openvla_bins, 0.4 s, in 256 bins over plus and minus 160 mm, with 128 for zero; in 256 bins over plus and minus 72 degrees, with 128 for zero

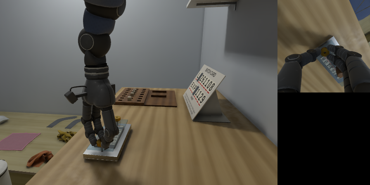R -105 131 497, 0 96 27, -67 -20 71, 16, tips 0 -19 176, 15 19 178, -15 20 178. Base. Camera 1122, -1 -96 -27

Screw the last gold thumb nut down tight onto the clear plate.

128 128 128 128 162 138 2 128 128 128 128 128 128 128 128 128 128 128 128
